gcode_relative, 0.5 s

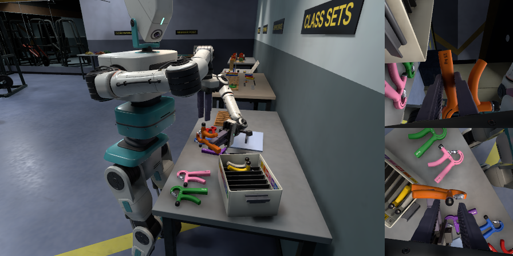R 304 47 278, 0 1 -100, -86 50 0, 34. L 350 28 157, -27 -96 -3, 9 -5 100, 21. Base. Camera 616 -768 606, -38 83 -40, 91 41 -1

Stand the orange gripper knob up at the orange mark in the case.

T1 G91 G1 X-1.1 Y0.1 Z-35.1 A-0.3 B0.1 C0.4 S34.3
T2 G91 G1 X0.0 Y0.0 Z0.0 A0.0 B0.0 C0.0 S0.1
